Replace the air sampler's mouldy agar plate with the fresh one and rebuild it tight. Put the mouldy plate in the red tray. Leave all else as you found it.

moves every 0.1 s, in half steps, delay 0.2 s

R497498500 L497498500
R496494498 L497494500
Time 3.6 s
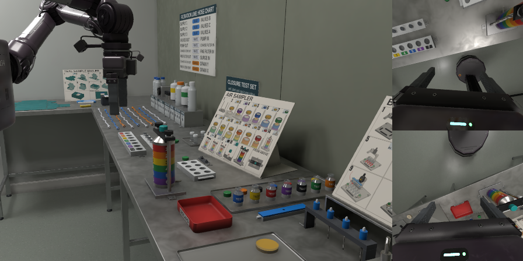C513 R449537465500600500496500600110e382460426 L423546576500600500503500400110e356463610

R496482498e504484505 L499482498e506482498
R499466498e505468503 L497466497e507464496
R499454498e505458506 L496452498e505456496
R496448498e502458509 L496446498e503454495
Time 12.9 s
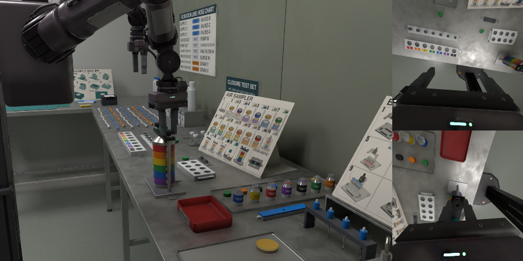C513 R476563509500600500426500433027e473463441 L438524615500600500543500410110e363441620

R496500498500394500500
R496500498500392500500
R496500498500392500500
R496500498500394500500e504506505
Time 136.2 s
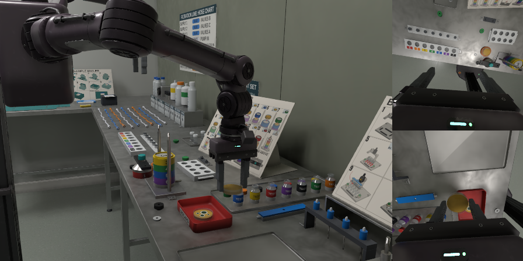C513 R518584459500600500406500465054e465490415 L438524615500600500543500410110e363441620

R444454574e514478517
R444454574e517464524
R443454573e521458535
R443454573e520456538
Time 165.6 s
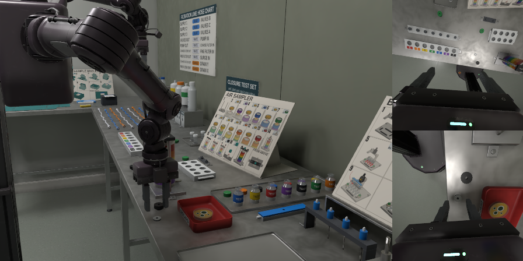C513 R470605468500600500590500544041e456496407 L438524615500600500543500410110e363440620

R497520500
R497510500502502499500
hold
R497498500500500500500
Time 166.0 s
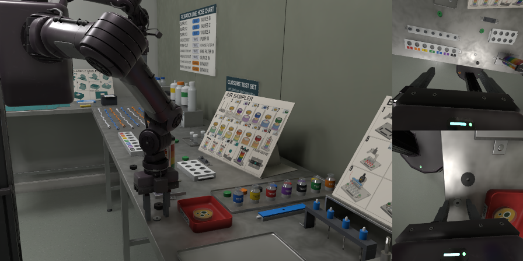C513 R470612468500600500590500544041e459498409 L438524615500600500543500410110e363440620

R500498500500500500460
R500498500500500500500
hold
hold
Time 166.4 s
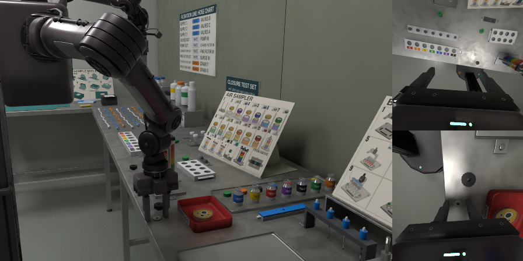C513 R470612468500600500590500543041e459498409 L438524615500600500543500410110e363440620

hold
hold
hold
hold
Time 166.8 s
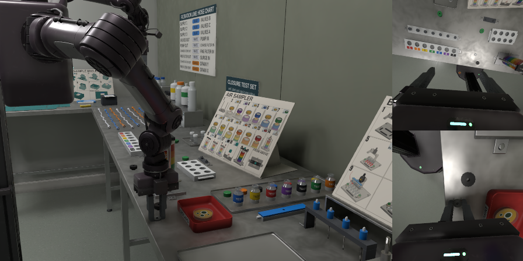C513 R470612468500600500590500543020e459498409 L438524615500600500543500410110e363440620

R498480501
R499456506500498500500
R499436521500492500500
R501422536500484500500
R504414546498480501500
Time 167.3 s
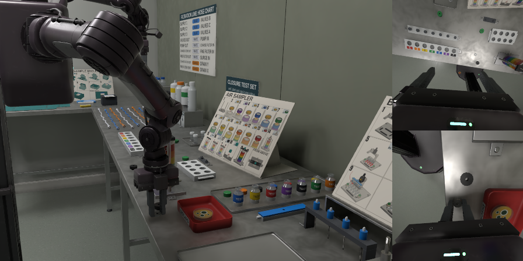C513 R470607469500600500590500544020e457497407 L438524615500600500543500410110e363440620

R503412551498480501500
R505414553500478500500
R505414553500478500500
R503412554498478501500e540456545
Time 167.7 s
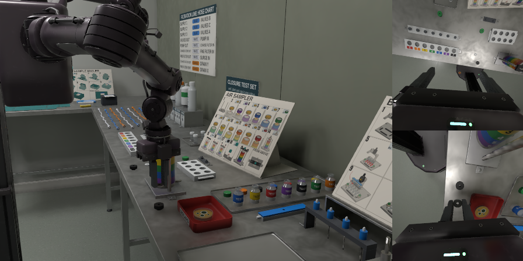C513 R472589478500600500583500556020e461493410 L438524615500600500543500410110e363440620

R503414554498478501500e537432555
R506416557500476500500e529420557
R505424560500474500500e521416560
R506450567500472500500e520422574
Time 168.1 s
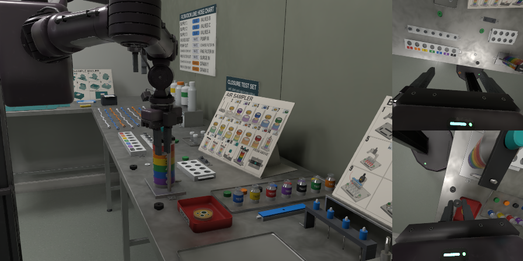C513 R473570490500600500572500569020e468483419 L438524615500600500543500410110e363440620

R506478570500472500500e522444580
R506496555500478500500e520474562
R504504533502486499500
R501504514503492500500
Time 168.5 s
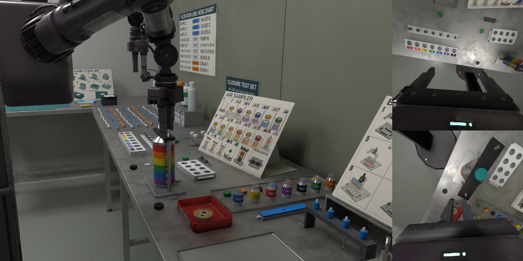C513 R475558505500600500556500583020e472467435 L438524615500600500543500410110e363440620

R498500501
hold
hold
hold
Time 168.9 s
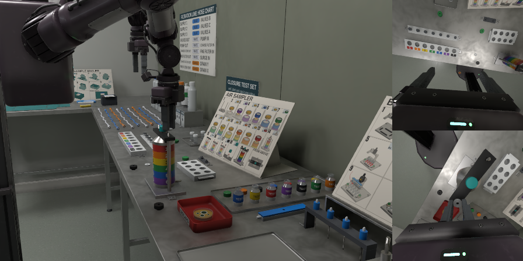C513 R476559510500600500550500587020e474466439 L438524615500600500543500410110e363440620

hold
R499500498
hold
hold
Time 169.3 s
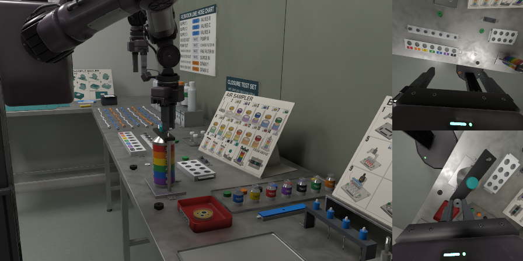C513 R476559510500600500550500587020e474466439 L438524615500600500543500410110e363440620

R499500498
R499504498
R499510498
R499510498
R499510498
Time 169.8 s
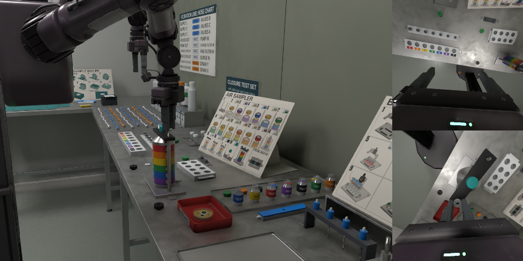C513 R476560510500600500550500587020e474466439 L438524615500600500543500410110e363440620

R496510498
R497512500
R497510503
R496508501
